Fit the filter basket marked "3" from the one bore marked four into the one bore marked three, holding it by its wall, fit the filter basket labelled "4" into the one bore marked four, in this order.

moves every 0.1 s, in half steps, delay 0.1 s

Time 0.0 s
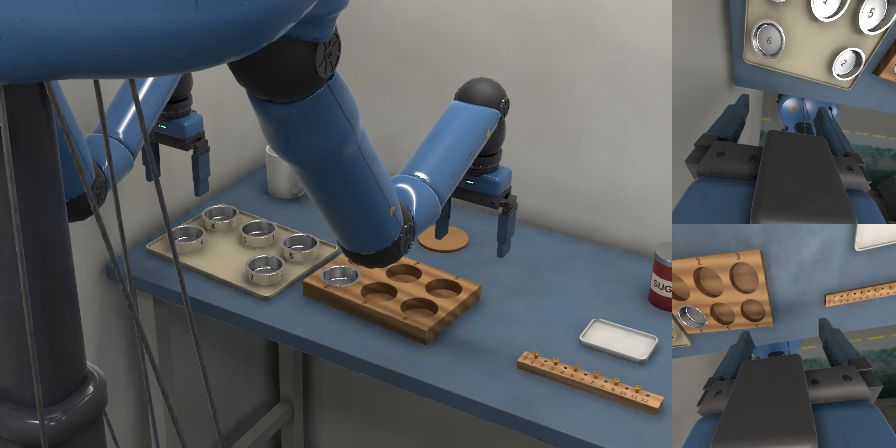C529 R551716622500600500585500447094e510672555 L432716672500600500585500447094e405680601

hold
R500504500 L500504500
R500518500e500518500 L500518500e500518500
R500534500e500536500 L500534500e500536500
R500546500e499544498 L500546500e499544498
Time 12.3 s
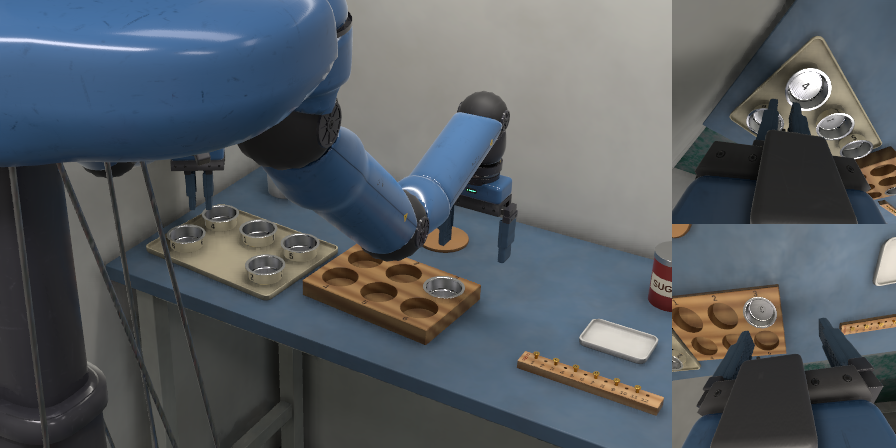C529 R554728639500600500585500447094e516678569 L437746709500600499600500507019e413676633

L502512512502488499500
L500508508
L502504506500498500500
L501502502
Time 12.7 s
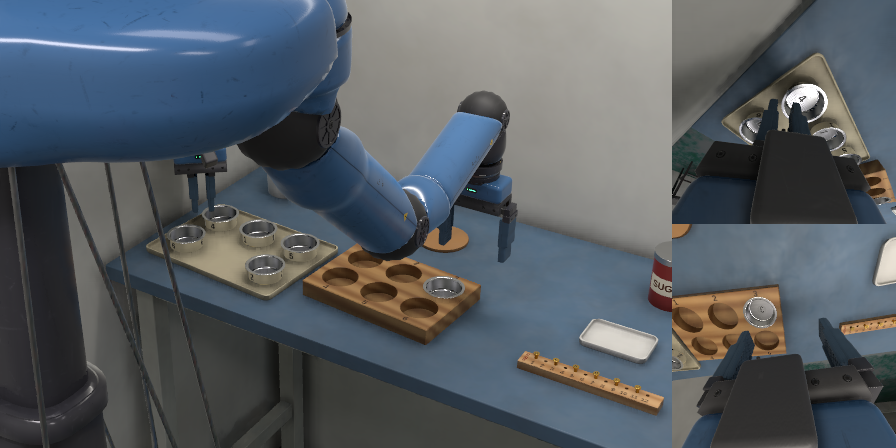C529 R554728639500600500585500447094e516678569 L437748711500600500599500513019e414674636

L500500500
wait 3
L500500500
hold
hold
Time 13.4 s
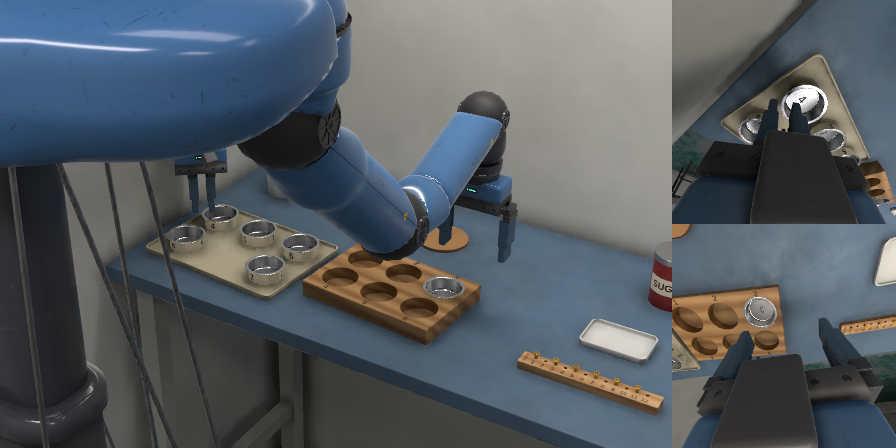C529 R554728639500600500585500447094e516678569 L437748711500600500599500513019e414673636

L500506500
L499514503
L498516501
L500514500
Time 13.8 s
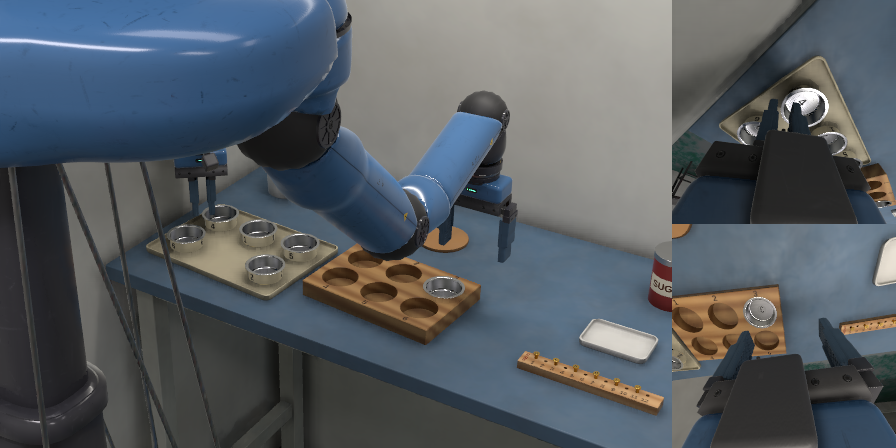C529 R554728639500600500585500447094e516678569 L437751711500600500599500513019e414671638

L500508500
L500502500
hold
L499500498500500500481
L500500500
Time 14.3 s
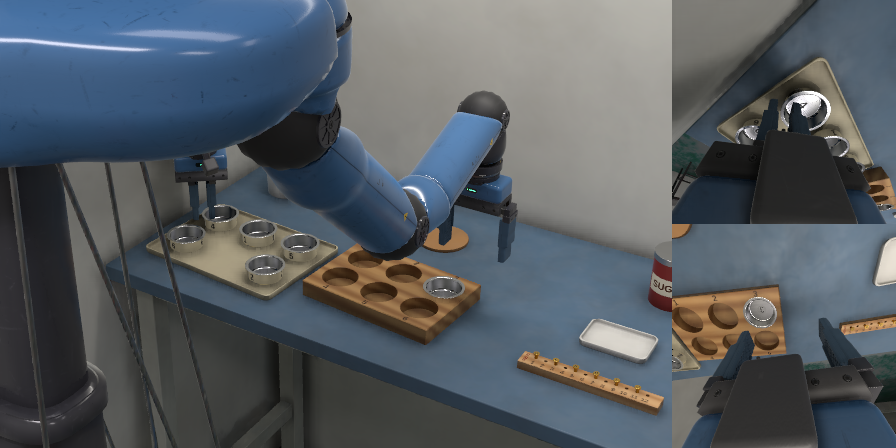C529 R554728639500600500585500447094e516678569 L437752711500600500599500513019e414670638

hold
hold
L500498500
L500490500
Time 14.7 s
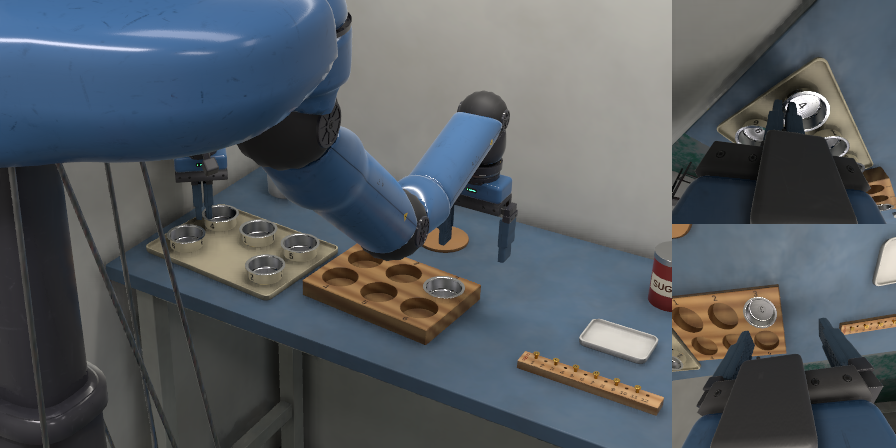C529 R554728639500600500585500447094e516678569 L437752711500600500599500513007e415670638

L499480498
L499470498
L501460497
L510454491
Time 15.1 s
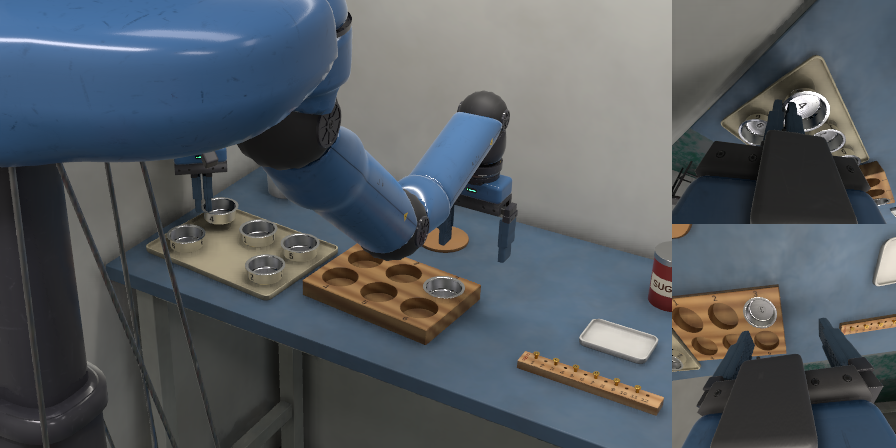C529 R554728639500600500585500447094e516678569 L437746711500600500599500513007e414673636

L521456479
L540468460501500502500
L557480447
L564492436499500503500
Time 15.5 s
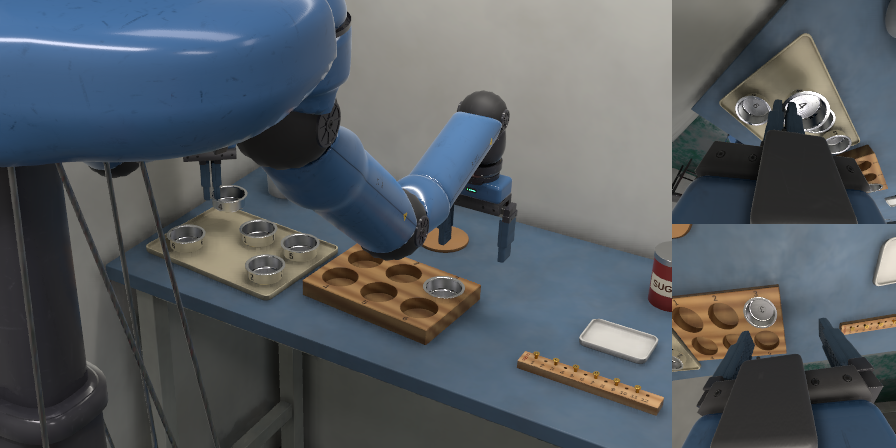C529 R554728639500600500585500447094e516678569 L443739705500600500599500513007e415678631

L569498432497500505500
L569500432498500507500
L568500430498500507500
L568500430498500507500
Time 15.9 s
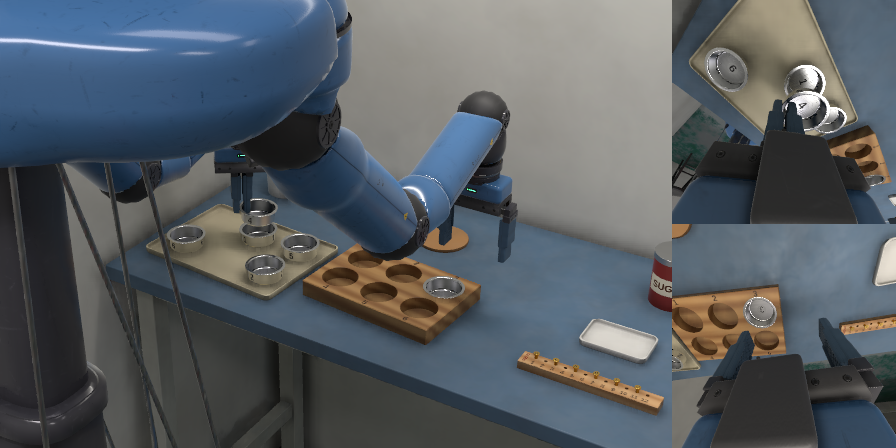C529 R554728639500600500585500447094e516678569 L460738688495600500599505513007e423685619

L569498432498500507500
L569498432498500507500
L568500430498500507500
L568500430498500507500
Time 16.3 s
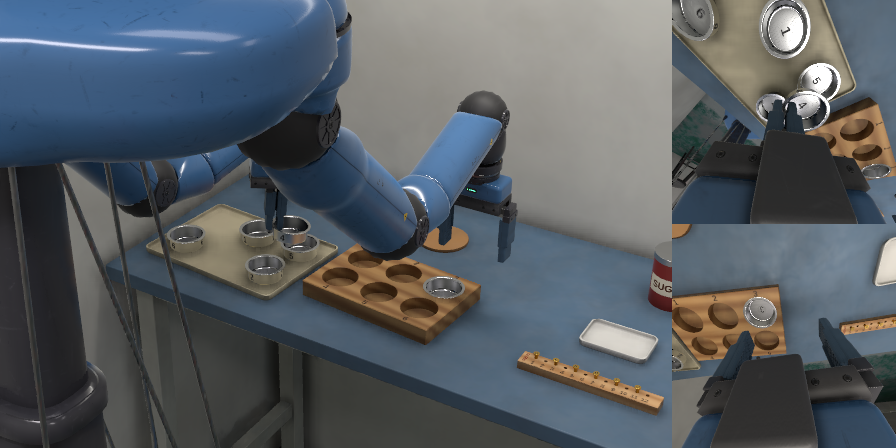C529 R554728639500600500585500447094e516678569 L475738672489599499598511513007e430686612

L569500432498500507500
L561500441500500506500
L551502448499500504500
L540506460499500503500
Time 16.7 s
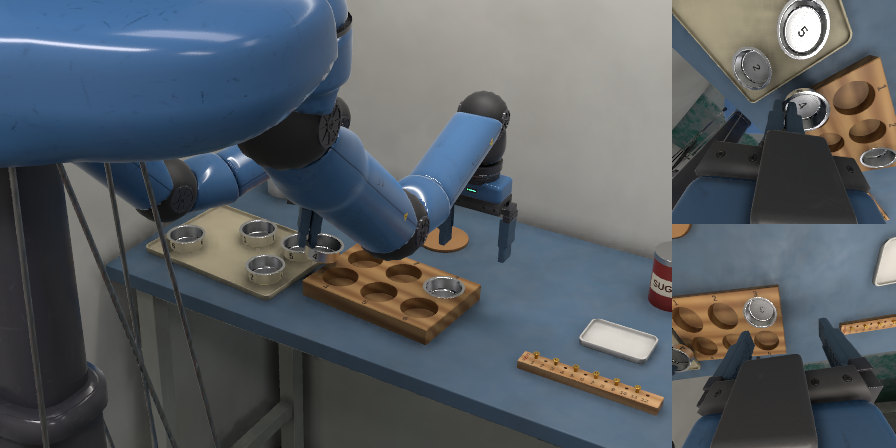C529 R554728639500600500585500447094e516678569 L489738659484599498598516513007e438684608

L528510470499500503500
L517510482
L510510491
L505508496
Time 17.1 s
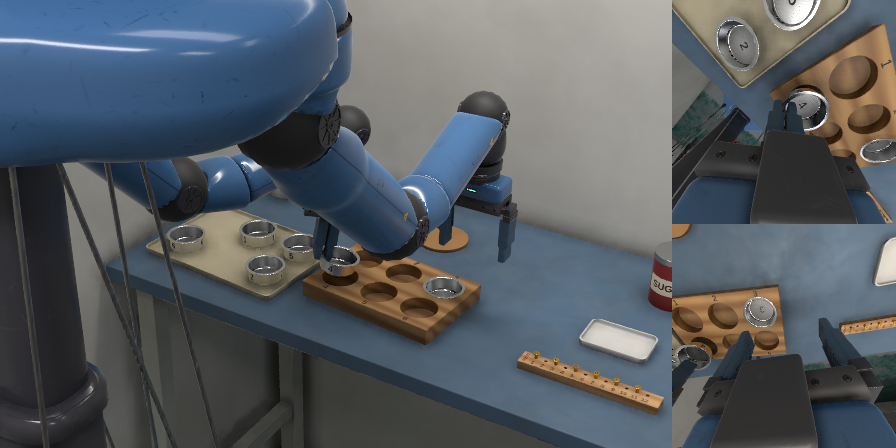C529 R554728639500600500585500447094e516678569 L493741654482598498598518513007e440683606

L501504497
hold
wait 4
L500502500
L500506500
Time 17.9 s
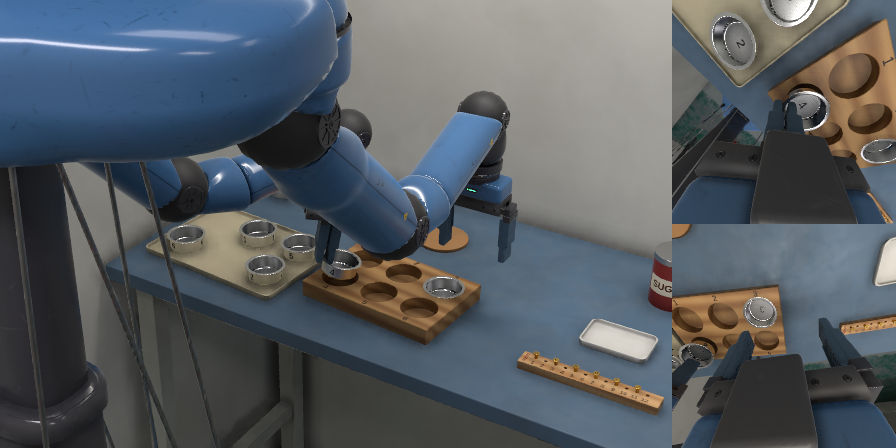C529 R554728639500600500585500447094e516678569 L493742654483598498598518513007e440683606

L500508500
L503508501
L503508501
L502508499
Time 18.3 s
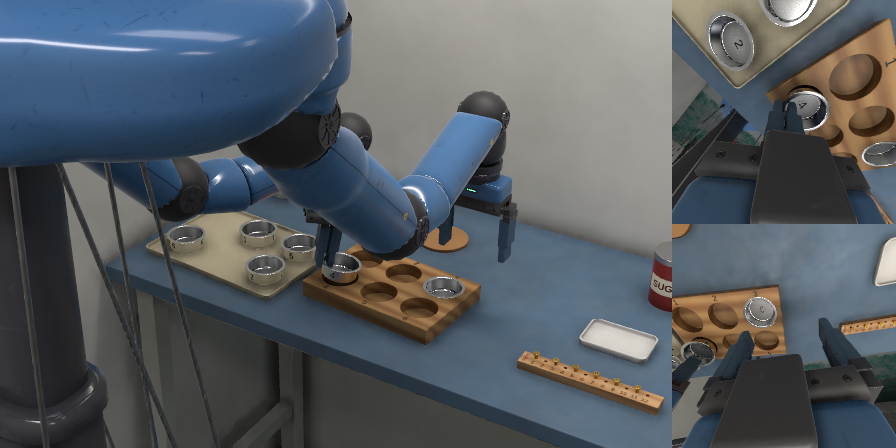C529 R554728639500600500585500447094e516678569 L494743654483598498598518513007e441683606

L502508499501500496500
L500508500501500491500
L497508499502500487500
L496508499502500487500
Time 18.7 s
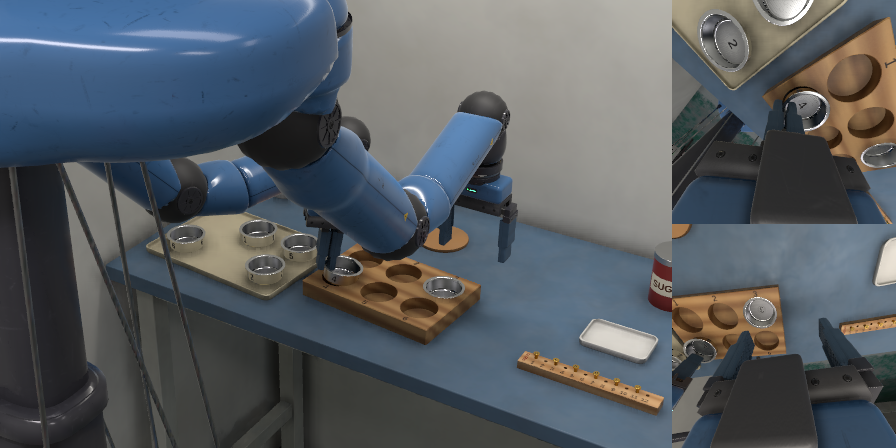C529 R554728639500600500585500447094e516678569 L494746654487599498598513513007e438686605

L496508499503500489500
L497510499501500489500
L498510501501500489500
L498510501501500491500
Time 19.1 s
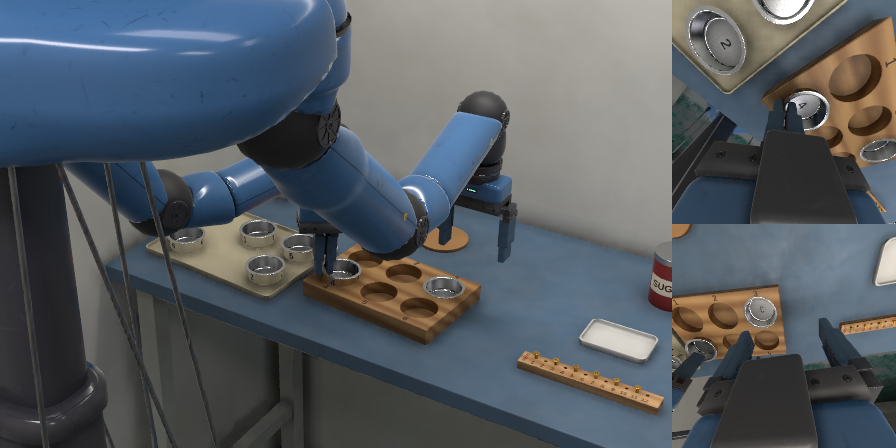C529 R554728639500600500585500447094e516678569 L493748654496600499599504513007e434689603

L497510499502500493500
L499510498
L500508500
L500506500
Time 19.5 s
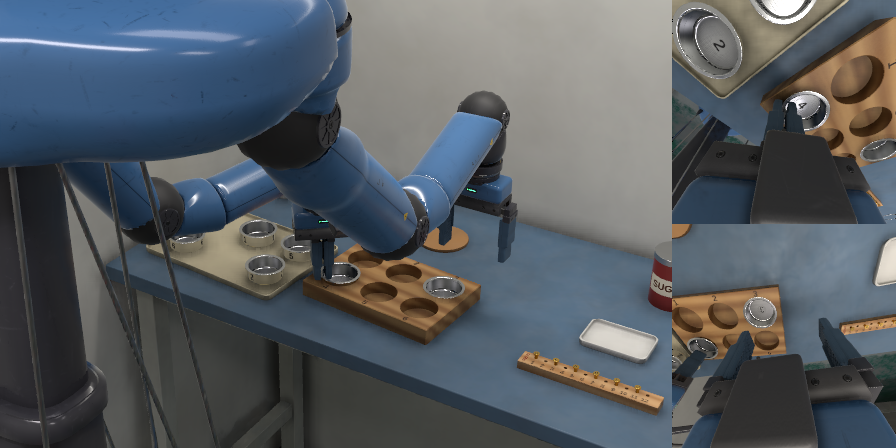C529 R554728639500600500585500447094e516678569 L493750654500600500599500513007e432690602

hold
hold
L500500500500500500510
hold
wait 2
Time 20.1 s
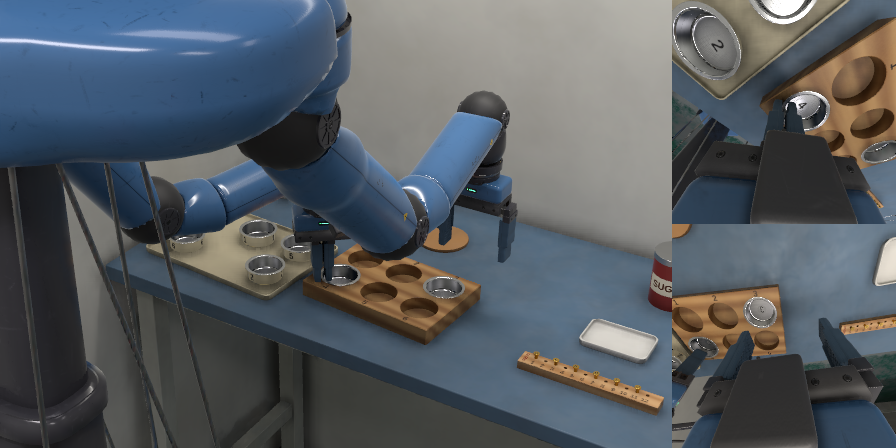C529 R554728639500600500585500447094e516678569 L493751654500600500599500513010e432690602

hold
hold
L499498498
L499490498
L500478500500500500505
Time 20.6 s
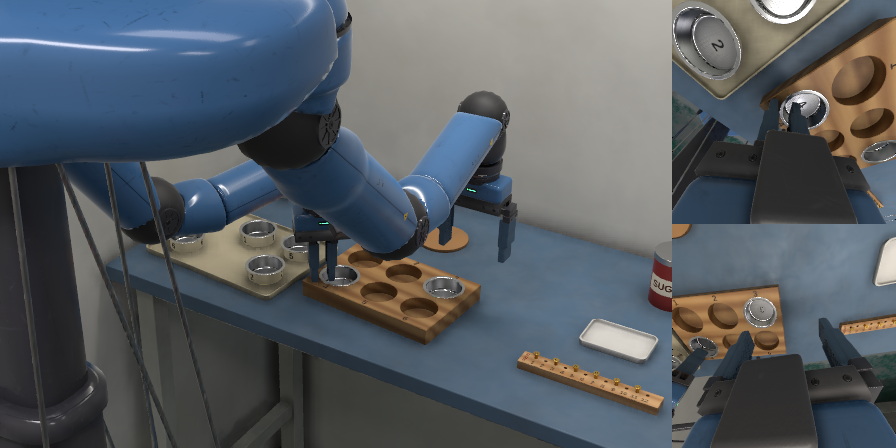C529 R554728639500600500585500447094e516678569 L493750654500600500599500513017e432690602

L500466500
L498454501500500500538
L494440502
L491434505500500500540
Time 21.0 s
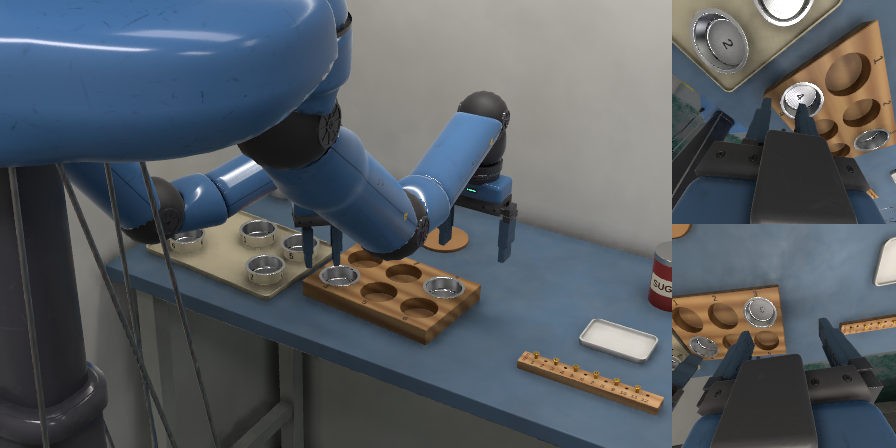C529 R554728639500600500585500447094e516678569 L492740654500600500599500513050e432690602

L486440509500500500538
L484452509498500501529
L486468509
L490482507
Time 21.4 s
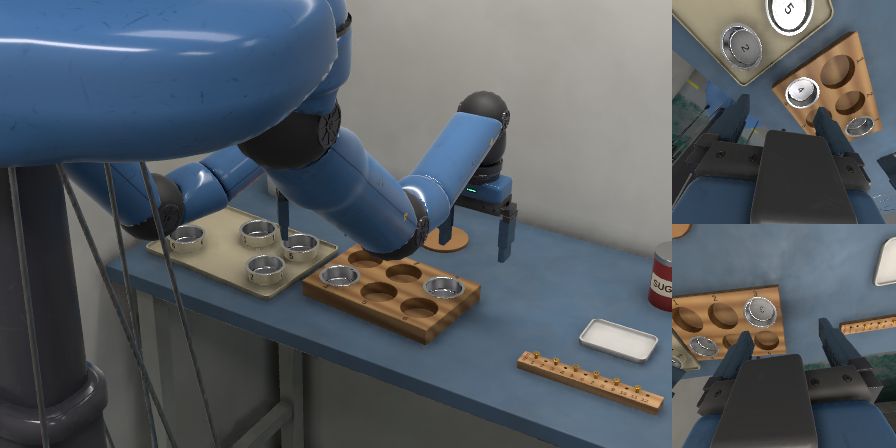C529 R554728639500600500585500447094e516678569 L489729656500600500599500513094e432690604

L495492504
hold
hold
hold
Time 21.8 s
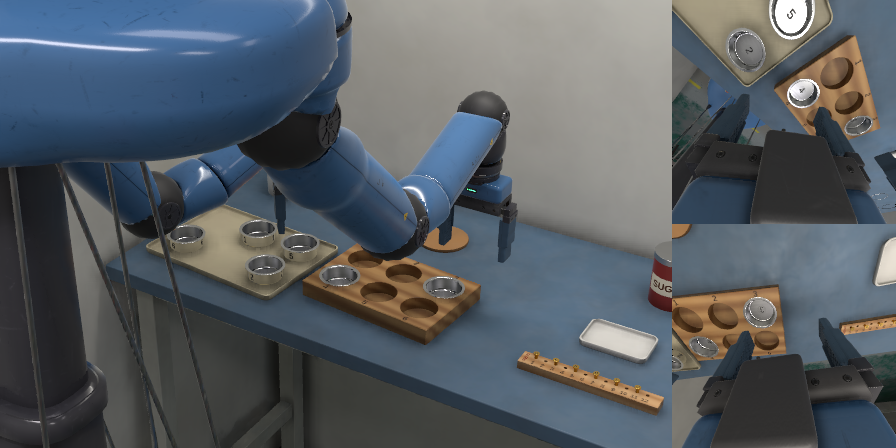C529 R554728639500600500585500447094e516678569 L489728657500600500599500513094e432689604

hold
hold
hold
hold
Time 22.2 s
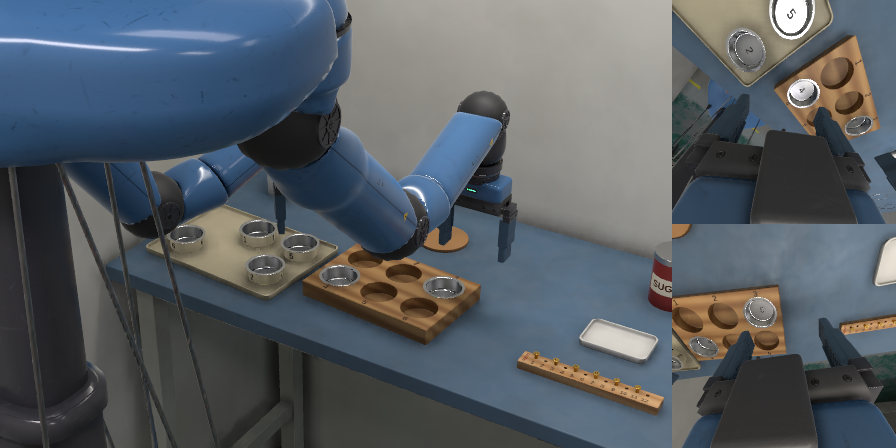C529 R554728639500600500585500447094e516678569 L489728657500600500599500513094e432689604

hold
hold
hold
hold
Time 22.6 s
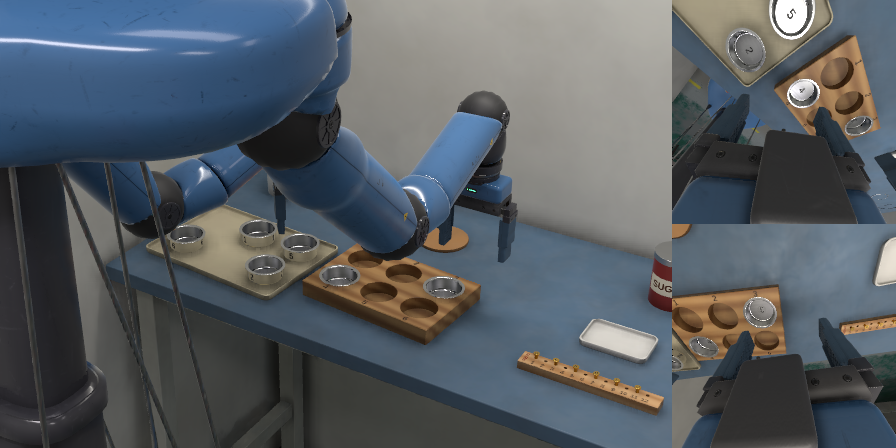C529 R554728639500600500585500447094e516678569 L489728657500600500599500513094e432689604

done
